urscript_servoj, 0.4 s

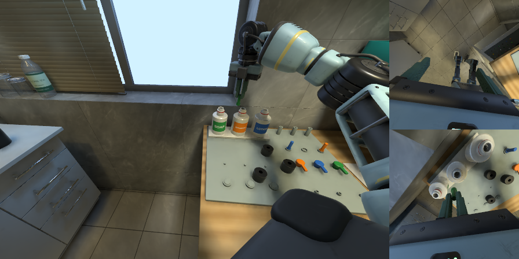R joints 145 56 -97 64 -84 106 -104, 564 -504 232, 0 0 -100, -93 -37 0, 11. L joints 15 136 53 113 141 -95 53, 362 236 351, 0 0 -100, 0 -100 0, 110. Torso joints 341. Base. Head -33 36. Camera 209 -47 456, 68 -44 -59, -54 -84 0
servoj([2.5239, 0.9837, -1.6945, 1.1119, -1.4622, 1.8584, -1.8226]) # right
rq_move(230) # right
servoj([0.2653, 2.3658, 0.9313, 1.9648, 2.4591, -1.6496, 0.9289]) # left
rq_move(0) # left
set_torso([0.341])
set_base([0.000, 0.000, 0.0000])
set_head([-0.5743, 0.6366])

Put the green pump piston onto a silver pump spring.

servoj([2.4757, 0.7827, -1.6930, 0.8949, -1.4551, 1.8214, -1.8422]) # right
rq_move(236) # right
servoj([0.2655, 2.3653, 0.9315, 1.9660, 2.4597, -1.6487, 0.9297]) # left
set_base([0.000, 0.000, -0.0002])
